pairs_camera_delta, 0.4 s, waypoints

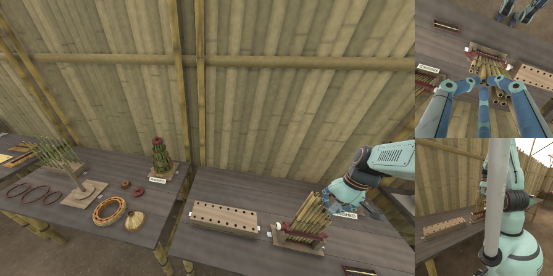R 479 274 536, -1 83 56, -92 -22 32, 15, tips 0 -16 146, 13 8 147, -13 8 146. Base. Head 11 34. Camera 854, 0 -83 -56

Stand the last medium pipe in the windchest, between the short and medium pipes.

position x=+0 y=+2 z=+1 grip=-15 thumb thumb_x=+0 thumb_y=+9 thumb_z=+1 index index_x=-8 index_y=-5 index_z=+0 middle middle_x=+6 middle_y=-4 middle_z=+0
